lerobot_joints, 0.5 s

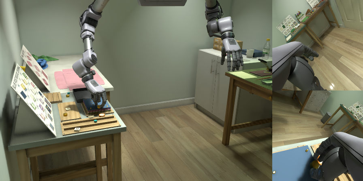R joints -41 33 102 70 -38 -73, 162 -350 50, 1 -1 -100, 62 79 0, 24, tips 14 27 124, 22 66 125, 5 66 125, -11 40 66, -27 38 59. L joints -56 26 143 -1 -51 26, 217 313 266, 0 0 -100, -100 0 0, 96, tips 15 12 123, 26 -105 124, 5 -106 125, -16 -106 122, -40 -102 103. Torso joints 784. Base. Camera 1489 -252 595, -94 7 -33, 8 100 0
{"right_j1.pos": -41.1, "right_j2.pos": 32.7, "right_j3.pos": 101.9, "right_j4.pos": 70.0, "right_j5.pos": -38.5, "right_j6.pos": -73.4, "right_grip.pos": 25, "right_thumb_x.pos": 14.4, "right_thumb_y.pos": 27.2, "right_thumb_z.pos": 123.9, "right_index_x.pos": 22.2, "right_index_y.pos": 66.1, "right_index_z.pos": 125.0, "right_middle_x.pos": 5.0, "right_middle_y.pos": 66.4, "right_middle_z.pos": 124.6, "right_ring_x.pos": -11.3, "right_ring_y.pos": 40.0, "right_ring_z.pos": 65.9, "right_little_x.pos": -27.0, "right_little_y.pos": 37.6, "right_little_z.pos": 59.4, "left_j1.pos": -55.5, "left_j2.pos": 25.6, "left_j3.pos": 143.1, "left_j4.pos": -1.4, "left_j5.pos": -50.9, "left_j6.pos": 26.4, "left_grip.pos": 100, "left_thumb_x.pos": 15.0, "left_thumb_y.pos": 12.0, "left_thumb_z.pos": 123.1, "left_index_x.pos": 25.9, "left_index_y.pos": -105.4, "left_index_z.pos": 124.4, "left_middle_x.pos": 5.0, "left_middle_y.pos": -106.2, "left_middle_z.pos": 125.3, "left_ring_x.pos": -16.1, "left_ring_y.pos": -106.3, "left_ring_z.pos": 121.7, "left_little_x.pos": -39.7, "left_little_y.pos": -102.0, "left_little_z.pos": 103.2, "t1.pos": 784.1, "forward.pos": 0.0, "left.pos": 0.0, "turn_left.pos": 0.0}

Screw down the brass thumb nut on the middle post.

{"right_j1.pos": -22.3, "right_j2.pos": 26.6, "right_j3.pos": 93.3, "right_j4.pos": 58.3, "right_j5.pos": -89.2, "right_j6.pos": -122.7, "right_grip.pos": 25, "right_thumb_x.pos": 14.5, "right_thumb_y.pos": 27.1, "right_thumb_z.pos": 123.9, "right_index_x.pos": 22.0, "right_index_y.pos": 65.7, "right_index_z.pos": 125.0, "right_middle_x.pos": 5.0, "right_middle_y.pos": 66.0, "right_middle_z.pos": 124.6, "right_ring_x.pos": -11.5, "right_ring_y.pos": 40.5, "right_ring_z.pos": 65.5, "right_little_x.pos": -27.3, "right_little_y.pos": 37.8, "right_little_z.pos": 59.2, "left_j1.pos": -55.6, "left_j2.pos": 25.7, "left_j3.pos": 143.1, "left_j4.pos": -1.5, "left_j5.pos": -50.8, "left_j6.pos": 26.6, "left_grip.pos": 100, "left_thumb_x.pos": 15.0, "left_thumb_y.pos": 11.9, "left_thumb_z.pos": 123.1, "left_index_x.pos": 25.9, "left_index_y.pos": -105.4, "left_index_z.pos": 124.4, "left_middle_x.pos": 5.0, "left_middle_y.pos": -106.2, "left_middle_z.pos": 125.3, "left_ring_x.pos": -16.1, "left_ring_y.pos": -106.3, "left_ring_z.pos": 121.7, "left_little_x.pos": -39.7, "left_little_y.pos": -102.0, "left_little_z.pos": 103.2, "t1.pos": 784.1, "forward.pos": 0.1, "left.pos": 0.0, "turn_left.pos": 0.0}
